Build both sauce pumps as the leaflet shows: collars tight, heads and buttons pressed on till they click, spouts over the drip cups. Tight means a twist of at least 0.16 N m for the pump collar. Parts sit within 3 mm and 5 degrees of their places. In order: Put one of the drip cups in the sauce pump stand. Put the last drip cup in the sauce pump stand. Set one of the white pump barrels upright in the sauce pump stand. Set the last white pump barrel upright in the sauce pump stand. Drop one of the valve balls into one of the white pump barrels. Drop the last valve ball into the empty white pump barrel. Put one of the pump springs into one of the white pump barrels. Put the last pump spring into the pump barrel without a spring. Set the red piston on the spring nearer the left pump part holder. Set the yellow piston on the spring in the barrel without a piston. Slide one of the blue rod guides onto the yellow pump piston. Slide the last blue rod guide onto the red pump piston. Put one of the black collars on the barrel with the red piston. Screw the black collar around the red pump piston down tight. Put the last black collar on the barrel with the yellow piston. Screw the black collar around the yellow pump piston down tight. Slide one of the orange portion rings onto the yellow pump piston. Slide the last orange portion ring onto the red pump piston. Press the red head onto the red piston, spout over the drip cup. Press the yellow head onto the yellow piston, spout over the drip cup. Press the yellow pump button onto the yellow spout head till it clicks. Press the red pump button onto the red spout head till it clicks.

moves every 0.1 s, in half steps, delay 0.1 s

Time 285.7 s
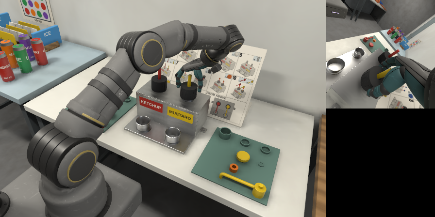C536 R525611433500600500410500543062t512502605i520577605m505577606e489555377

hold
Rt500502500i500497500m500497500
Rt500504500i500495500m500495500
R500502500499502502500t500504500i500495500
Rt500504500i500495500m500495500
R500502500500502500500t500499500i500495500m500495500
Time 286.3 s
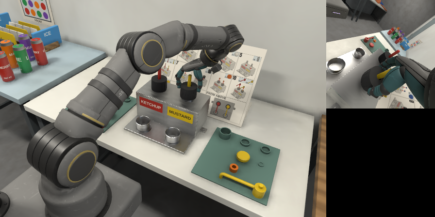C536 R525611433500600500410500543055t512505605i520573605m505573606e489555377

Rt501500500i500499500m500500499
R501500498500502500500t501507500i499498500m500498499
R501502498500504500500t501514500i499495500m500496499
R501502498502512501500t501517499i499493500m500493499
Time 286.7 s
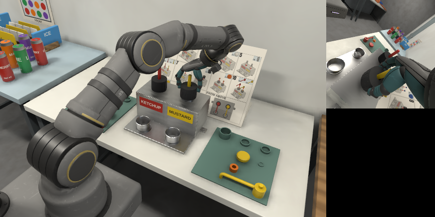C536 R525611433500600500410500544054t513505605i520571605m505571605e489555377

R500502500502524501500t501515499i499492500
R500502500500546500500t501515499i499491500m500492499
R500500500500568500500
R500500500500592500500m500492499e438430470
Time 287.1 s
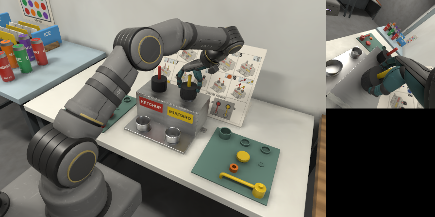C536 R525611433499600500417500555052t512507605i520571606m505571605e487552375

R500502500500610500500
R500502500500620500500
R500502500500622500500
R498502499500622500500
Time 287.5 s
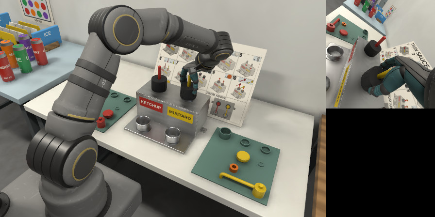C536 R525611433500600500463500593051t512506605i520570606m505570605e476539369

R498502499500624500500
R498504499498624499500e417478489
R500506500498624499500
R500506500498622499500
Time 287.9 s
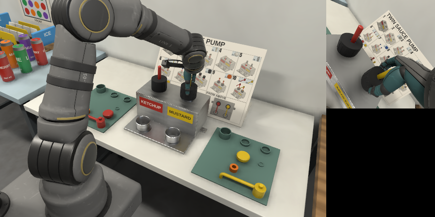C536 R525611433499600500536500593051t511507605i520571606m505571605e463532363

R500504500498624499500e361576596
R499502502498624499500
R497500503497624497500
R499500504497624497500
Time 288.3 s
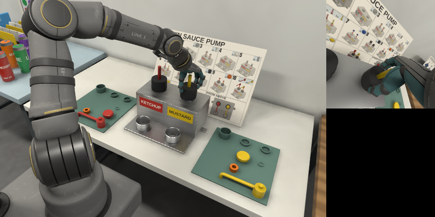C536 R525611432498600501590501544051t513507605i520571606m505571605e442541376

R500502503497624497500
R500502503497624497500
R499502502497618497500
R500502500496584499500
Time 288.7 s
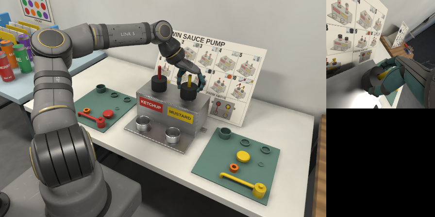C536 R525611433500600502596501472052t511507605i520571606m505571605e436563390

R498502499497544500500t504515499
hold
hold
hold
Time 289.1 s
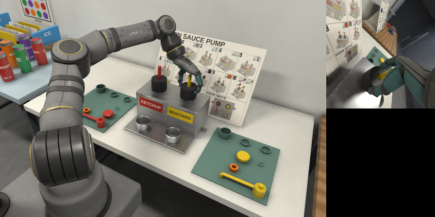C536 R525611433501600501579500439052t512507605i520571606m505571605e443569395

Rt502512499i500494499m500494499
Rt500504500i500498500m500498500
R500502503500498500500t500499500i500501500m500501500
R502502501500492500500t500498500m500501500
R500502500500468500500t500498500i500501500m500502500e474490493
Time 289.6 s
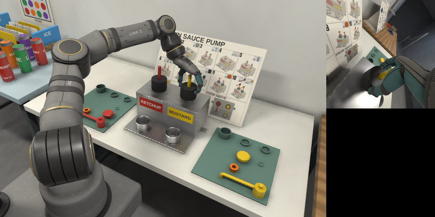C536 R525611433501600500580500439054t512505605i520573606m505573606e443569395

R500502500500440500500t500497500i500502500m500502500
R500502500500408500500i500503500m500503500
R500502500500388500500m500502500
R501502498500376500500i500501500m500502500
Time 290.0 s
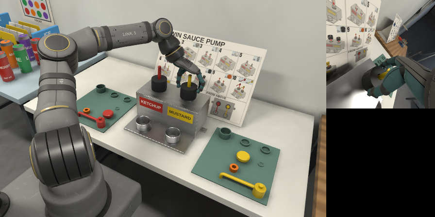C536 R525611433500600500596500474060t512503605i520575606m505575606e437565392

R500504497500374500500e528368416
R501506496500372500500i500501500
R500506497500374500500t501500500
R501502498500372500500
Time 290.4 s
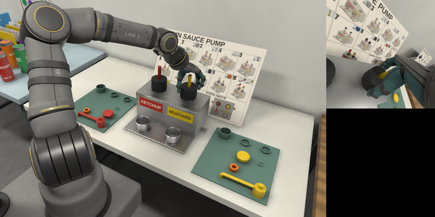C536 R525612433499600499588501547061t512502605i520576606m505577606e440544378

R502494501503372500500e632446418
R503490503503372500500
R503492503504370501500
R502498501503370503500
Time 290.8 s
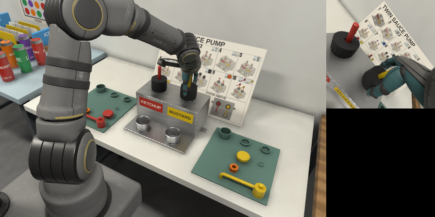C536 R525612433500600499531501595061t513502605i520576606m505577606e462532364

R503500500503370503500
R500502500502372504500
R501502498500372503500
R501504498500372503500e580594551
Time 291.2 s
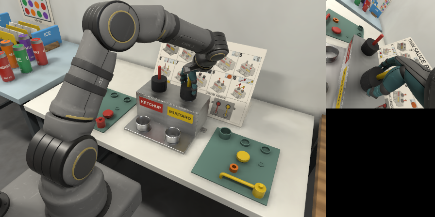C536 R525611433501600500456500590061t513502605i520576606m505577606e476538368

R501504498500378503500
R500506497500414503500
R500504497499456502500
R501502496499488502500
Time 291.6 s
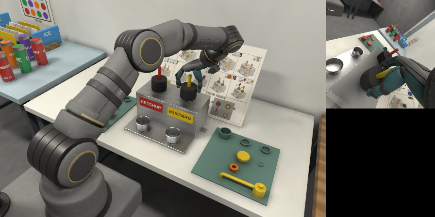C536 R525611433500600501411500545061t513502605i520576606m505577606e488554376

R500502497
hold
hold
Rt500502500i500499500m501497500
Rt500504500i500497500m501495500
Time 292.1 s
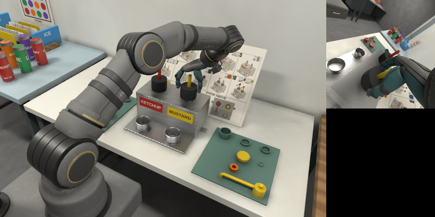C536 R525611433500600500410500543061t513502605i520576606m505577606e489555376

R500502500500502500500t500504500
Rt500504500i500497500m500495500
Rt500499500i500497500m500499500
R500502500500502500500i500497500
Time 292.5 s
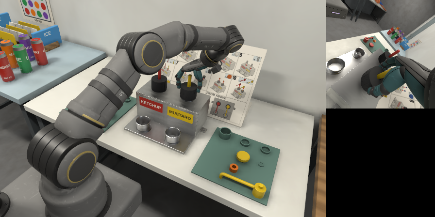C536 R525611433500600500410500544055t513505605i520573606m506572606e489555376

Ri500497500
R500502500500504500500t500503500i500501500m500498500
R500502500500512500500t500509500i500498500m500495499
R500502500500524500500t500515500i499495500m499493499
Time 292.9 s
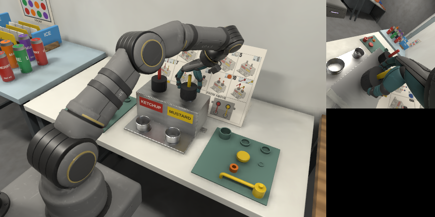C536 R525611433500600500411500545055t513505605i520572606m506572606e489555376

R500502500500546500500t501515499i499493499m499492498
R500502500500566500500t501515499i499492500m500491499
R500502500500592500500
R500502500500610500500m500492499
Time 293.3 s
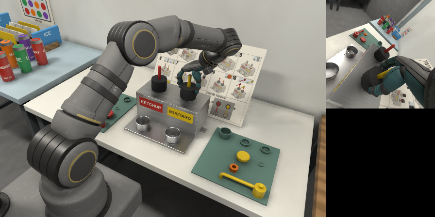C536 R525611433500600500427500569052t513506605i520571606m505571605e485549374

R500502500500620500500e421428460
R500502500500622500500
R500502500500624500500
R500502500500624500500
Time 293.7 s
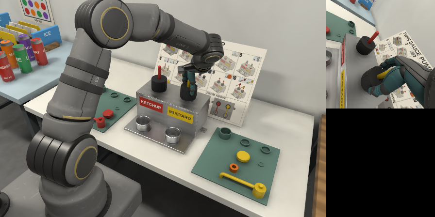C536 R525611433499600500490500599052t512506605i520571606m505570605e473536367

R498504499498624499500
R498506499498622499500e405500521
R500506500498622499500
R500504500498618499500
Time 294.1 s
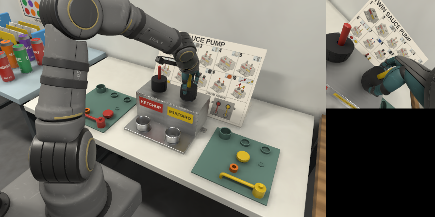C536 R525612433499600500560501580051t512507605i520572606m505571605e460531364

R499500502500596497500
R499500502498570496500
R499502502498550499500
R499502502498544499500
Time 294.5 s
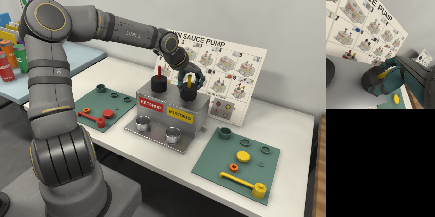C536 R525612433500600501593500536051t512507605i520572606m505571605e441542377

R499502502498542499500
R499502502498546499500t503514499i499492499
R499502502499568502500
R499502502499594502500e505594558
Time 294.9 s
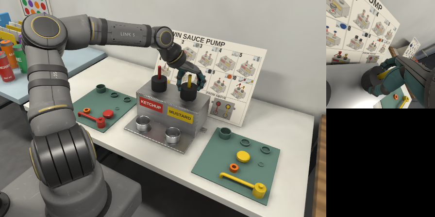C536 R525612433500600501599500510051t512507605i520572606m505571605e435551383

R500502503499614502500
R499502502498616499500
R500502500498582499500
R500502500498544499500
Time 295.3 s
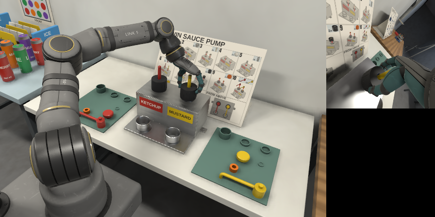C536 R525612433500600501585500448052t513507605i520572605m505571605e439566393

hold
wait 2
Rt501511499i499494500m500493499
R499502502500498500500t500504500i500498500m500498500
Rt500499500i500501500m500501500
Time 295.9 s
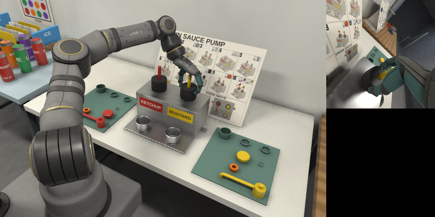C536 R525612433500600500579500439052t513507605i520572605m505571605e444569395

R499502502500492500500t500499500i500501500m500501500
R500502500500468500500t500498500i500501500m500501500
R500502500500438500500t500497500i500502500m500502500e453472481
R500502500500408500500t500497500i500503500m500503500
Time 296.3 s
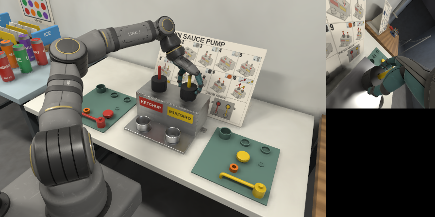C536 R525612433500600500585500447056t513505605i520574605m505574606e442568394

R501500498500388500500i500502500
R501502498500378500500
R501504498500374500500t500499500
R501506498500372500500
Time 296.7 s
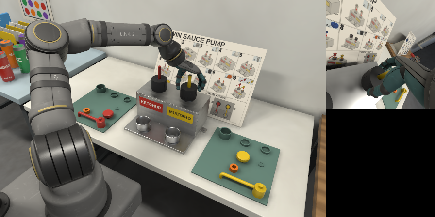C536 R525612433499600500599500511061t513503605i520576605m505577606e435556386

R503506497502372501500
R501502498502372501500e644406392
R500494500503372500500
R502490501503372500500
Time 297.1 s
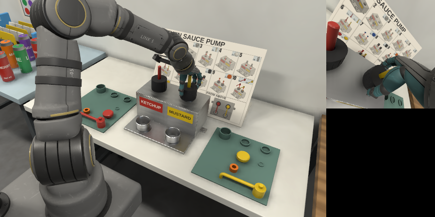C536 R525613432499600499564502577061t513502605i520576605m505577606e453534368

R503492503503372500500
R503496503504370501500
R502500501503370503500e579550540
R503502500502370504500
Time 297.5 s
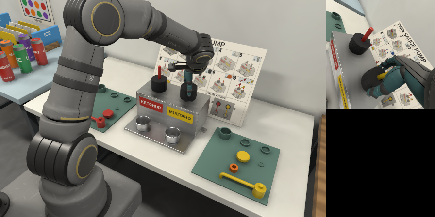C536 R525612433501600499493501600061t513502605i520576605m505577606e470533364

R501502498500372503500
R501504498500372503500
R501502496500380503500
R501504496499414502500
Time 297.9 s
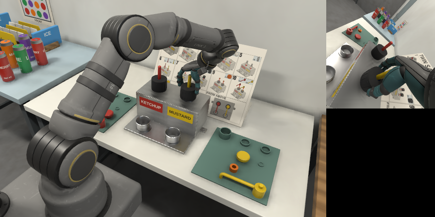C536 R525611433501600500425500566061t513502605i520576605m505577606e483545372

hold
R500504497499488502500
R500502500
hold
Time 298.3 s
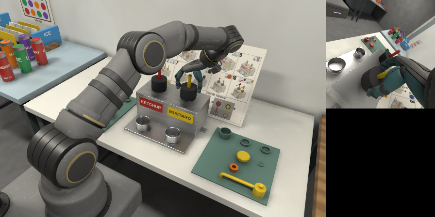C536 R525612433500600500410500543061t513502605i520576605m505577606e490555376

hold
Rt500502500i500497500m501497500
Rt500504500i500495500m501495500
R500502500500502500500i500495500
Rt500504500i500495500m500495500
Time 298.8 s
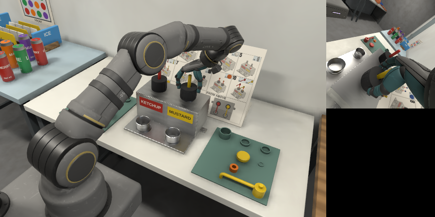C536 R525612433500600500410500543056t513504605i520573605m506573606e490555376

Rt500499500i500495500m500495500
R500502500500502500500t499500500i500499500m500499500
Rt500507500i500498500m500498499
R501502498500504500500t500514500i499496500m500496499
R501502498500512500500t501517499i499493500m499493499
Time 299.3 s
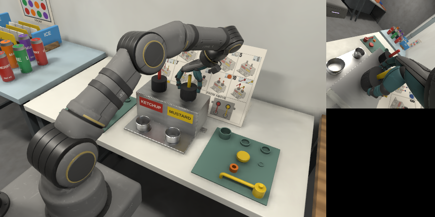C536 R525612433500600500410500544054t513504605i520571605m506571606e490555376

R500502500500524500500
R500502500500546500500i499491500m500492499
R500502503500568500500e456446480
R500502500500592500500
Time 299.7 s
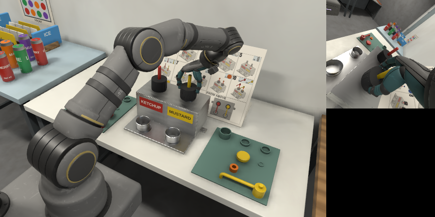C536 R525612433500600500417500555052t513506605i520571606m505571605e488551374

R502502501500610500500t501516499i499492499
R500502500500620500500
R500502500500622500500
R500502500498622499500
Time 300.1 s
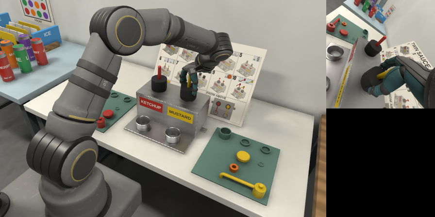C536 R525612433499600500463500593051t513506605i520570605m506570605e477539368

R501502498498624499500
R500504497498624499500e417478492
R500506497498624499500
R500506500498622499500
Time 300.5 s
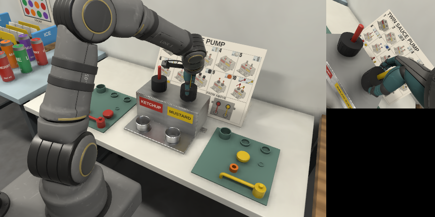C536 R525612433499600499536501593051t512507605i520571605m506571605e464532363

R500506500498622499500
R499502502498624496500e360610612
R499500502498624496500
R500500503497624497500
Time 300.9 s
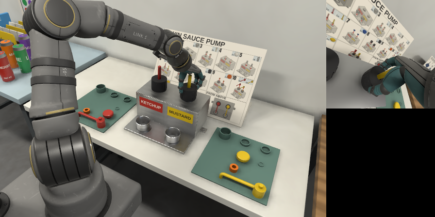C536 R525612433498600501590502544051t513507605i520571605m506571605e444540375

R500502503497624497500
R499502502496624499500
R499502502496618499500
R498502499497584500500t503514499
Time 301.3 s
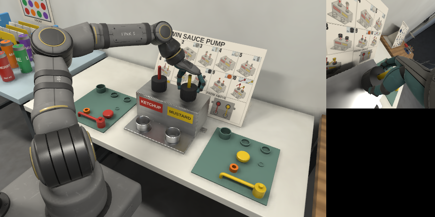C536 R525612433500600501596501472051t512507605i520571605m506571605e436562390

hold
R498502499
hold
hold
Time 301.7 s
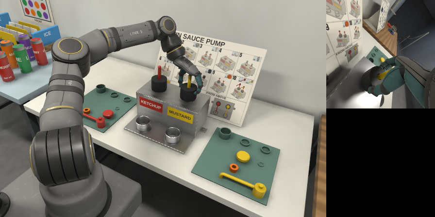C536 R525612433500600501579500439051t513507605i520571605m506571606e444568394

R499502502t501507500i500496500m500496500
Rt499500500i500499500m500499500
R499502502500498500500t500499500i500501500m500501500
R500502500500494500500t500498500i500501500m500501500
R500502500500470500500t500498500i500502500m500502500e473492492
R500502500500440500500t500497500i500502500m500502500
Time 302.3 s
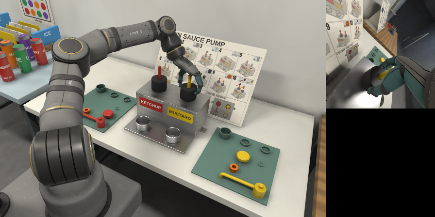C536 R525612433500600500580500440055t513505605i520573605m506573606e443568394

R500502500500408500500i500503500m500503500
R500502500500386500500i500502500m500502500
R501502498500376500500
R503504497500372500500
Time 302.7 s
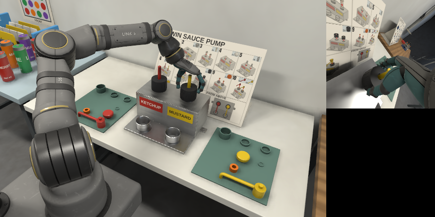C536 R525612433499600500598501482061t513503605i520576605m506576606e436560389

R501506496500374500500
R500506497500374500500
R500502500503372500500e640410394
R502494501503372500500
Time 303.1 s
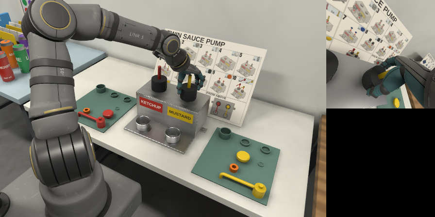C536 R525613432499600499583502555061t513503605i520576605m506576606e447538373

R504490501503372500500
R503492503503372500500t499499500
R503496503504370501500
R502500501503370503500
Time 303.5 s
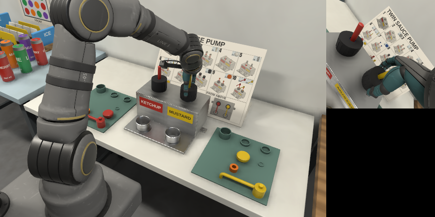C536 R525612433501600498522502597061t513502605i520576605m506576606e467532363

R501502498502370504500
R501504498500372503500
R501504498499372504500e579594553
R503504497499378504500
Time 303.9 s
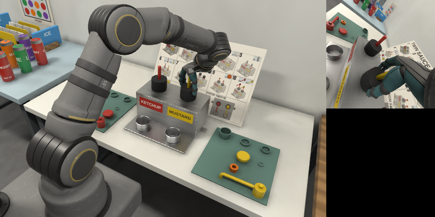C536 R525612433501600500447501585062t512502605i520576605m506576606e480541369

R501504496497414503500
hold
hold
hold
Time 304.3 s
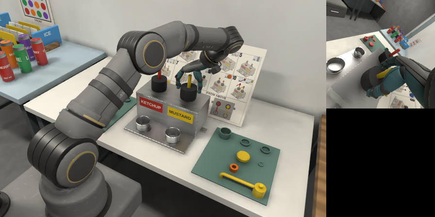C536 R525612433500600500410500544062t512502605i520576605m506576606e490555376

R500504500502500501500
R500502500
hold
Rt500501500i500497500m500498500
